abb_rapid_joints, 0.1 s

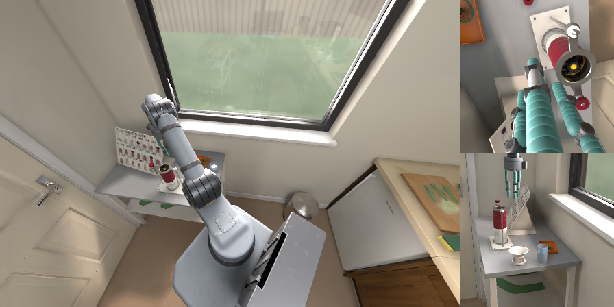R joints 15 3 52 68 -19 70 85, 656 -187 301, 1 1 -100, -84 54 0, 42. Torso joints 937. Base. Camera -14 104 989, 40 -53 -75, -80 -60 0
MoveAbsJ [15.3,3.1,52.0,68.1,-18.8,70.1,84.8], vmax, fine, tool0;
g_MoveTo 42.3;
Set_torso [936.5];
Set_base [0.0,0.0,0.0];

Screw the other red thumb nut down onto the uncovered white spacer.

MoveAbsJ [18.9,1.6,51.9,77.3,-15.6,59.3,65.1], vmax, fine, tool0;
